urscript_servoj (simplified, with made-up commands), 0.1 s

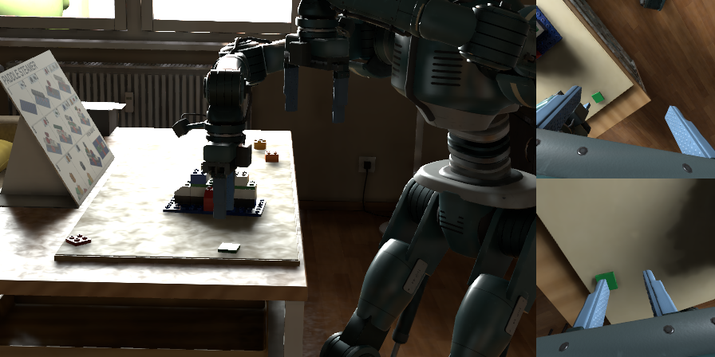R joints 80 12 -83 65 -101 91 101, 552 -49 76, 0 0 -100, -75 -66 0, 45. L joints 101 23 -81 93 -79 102 -107, 445 57 255, 0 0 -100, 0 100 0, 110. Torso joints 382. Base. Camera 1402 1174 520, -59 -77 -25, -79 61 2
right: servoj([1.3955, 0.2084, -1.4445, 1.1329, -1.7656, 1.5801, 1.7660])
right: rq_move(150)
left: servoj([1.7599, 0.3930, -1.4155, 1.6256, -1.3805, 1.7862, -1.8747])
left: rq_move(0)
set_torso([0.382])
set_base([0.000, 0.000, 0.0000])

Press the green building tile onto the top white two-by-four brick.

right: servoj([1.3933, 0.0749, -1.4557, 0.9553, -1.7825, 1.5471, 1.7380])
